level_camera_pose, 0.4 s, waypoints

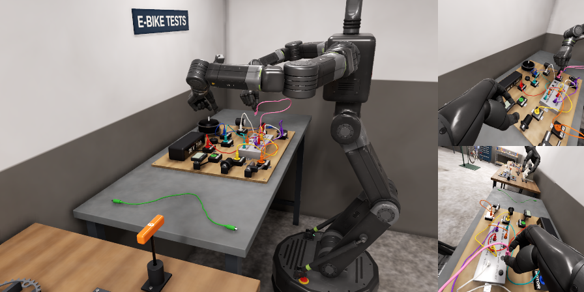R 172 412 1601, 28 94 -20, -59 0 -81, 0, tips 15 36 124, 16 58 125, 7 45 62, -10 43 55, -22 42 51. L -32 307 1204, 45 82 36, 62 0 -78, 11, tips 15 -29 125, 15 -66 126, 6 -43 74, -10 -40 66, -22 -39 59. Base. Camera 1421, -1 35 94, 100 2 0
R543603650528594480441500419000t500500500i500500500m500500500r500500500l500500500 L492577551545582536562500422011t500500500i500500500m500500500r500500500l500500500 B500500500

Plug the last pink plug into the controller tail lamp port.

R534621642543587475450500413000t502517494i503483493 Lt500501500
